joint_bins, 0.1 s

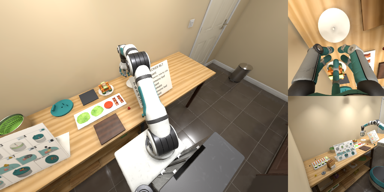R joints 15 51 61 1 66 -123, 734 -177 1007, 3 1 -100, -30 95 0, 29, tips 0 -23 147, 21 -7 146, 13 18 146, -13 18 146, -21 -7 146. Torso joints 722. Base. Camera 4 142 1662, 50 -36 -79, -59 -81 0

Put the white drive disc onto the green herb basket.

132 134 127 128 123 123 46 128 128 128 128 128 128 128 128 128 128 128 128 128 128 128 128 128 128 128
